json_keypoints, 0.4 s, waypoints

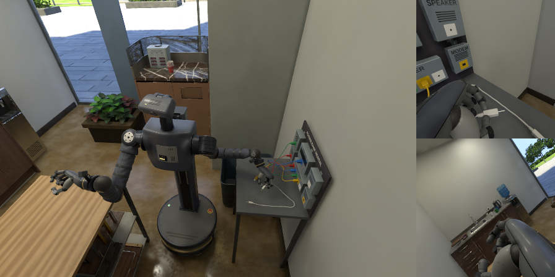R 505 -374 450, 63 -76 -16, -73 -65 23, 17, tips 17 24 106, 17 69 107, 6 43 74, -10 41 66, -21 39 60. L 78 584 76, 52 -9 -85, -37 -92 -14, 1, tips 17 -34 106, 20 -55 109, 7 -45 63, -10 -43 56, -22 -42 51. Base. Camera 932 411 1142, -76 -16 -63, -18 98 -3
{"right": {"points": [430.1, -282.7, 469.2, 518.8, -362.2, 445.4, 491.7, -386.2, 453.9], "thumb": [17.2, 24.2, 106.1], "index": [17.0, 69.3, 107.4], "middle": [6.0, 43.5, 74.2], "ring": [-9.6, 40.5, 65.9], "little": [-21.0, 38.9, 59.7]}, "left": {"points": [14.7, 594.5, 177.6, 73.6, 574.4, 74.4, 81.4, 593.6, 77.3], "thumb": [16.5, -34.2, 106.3], "index": [19.9, -55.5, 108.8], "middle": [6.5, -44.9, 62.7], "ring": [-9.9, -42.6, 55.7], "little": [-21.8, -41.9, 50.6]}, "base": [0.0, 0.0, 0.000]}

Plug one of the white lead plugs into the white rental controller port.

{"right": {"points": [430.4, -282.7, 469.1, 519.1, -362.1, 445.3, 491.9, -386.2, 453.8], "thumb": [16.6, 25.0, 105.6], "index": [16.4, 69.7, 107.4], "middle": [6.0, 43.5, 74.1], "ring": [-9.6, 40.6, 65.7], "little": [-20.8, 38.9, 59.8]}, "left": {"points": [6.1, 593.8, 183.4, 67.8, 606.6, 80.7, 66.6, 626.2, 84.5], "thumb": [17.5, -40.7, 102.8], "index": [20.9, -47.0, 103.3], "middle": [6.5, -44.9, 62.6], "ring": [-10.0, -42.4, 55.8], "little": [-21.3, -41.5, 51.0]}}
